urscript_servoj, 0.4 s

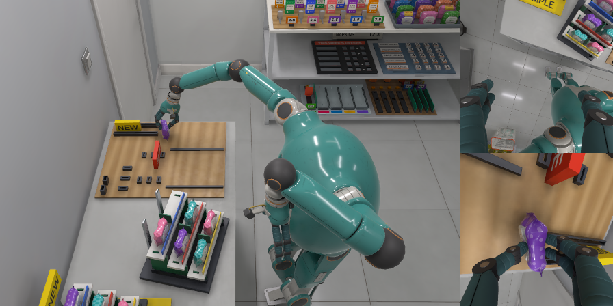R joints 55 88 -76 60 120 -47 -26, 469 -657 61, 35 1 -94, 94 3 35, 23, tips 0 -21 146, 12 20 147, -12 19 147. L joints 169 90 -119 101 -45 115 -48, 279 323 522, 0 0 -100, 0 -100 0, 126, tips 0 75 145, 12 -74 147, -12 -74 147. Torso joints 487. Base. Camera 544 954 1543, -16 -67 -73, -97 25 -1
servoj([0.9653, 1.5311, -1.3307, 1.0433, 2.0876, -0.8186, -0.4551]) # right
rq_move(208) # right
set_thumb([0.000, -0.021, 0.146]) # right
set_index([0.012, 0.020, 0.147]) # right
set_middle([-0.012, 0.019, 0.147]) # right
servoj([2.9457, 1.5698, -2.0765, 1.7595, -0.7860, 2.0048, -0.8357]) # left
rq_move(0) # left
set_thumb([0.000, 0.075, 0.145]) # left
set_index([0.012, -0.074, 0.147]) # left
set_middle([-0.012, -0.074, 0.147]) # left
set_torso([0.487])
set_base([0.000, 0.000, 0.0000])

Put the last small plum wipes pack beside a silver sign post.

servoj([1.0433, 1.6201, -1.3143, 1.1563, 2.0098, -0.8896, -0.3289]) # right
rq_move(248) # right
set_thumb([0.000, -0.017, 0.145]) # right
set_index([0.012, 0.016, 0.146]) # right
set_middle([-0.012, 0.015, 0.146]) # right
servoj([2.9456, 1.5708, -2.0767, 1.7598, -0.7864, 2.0052, -0.8361]) # left
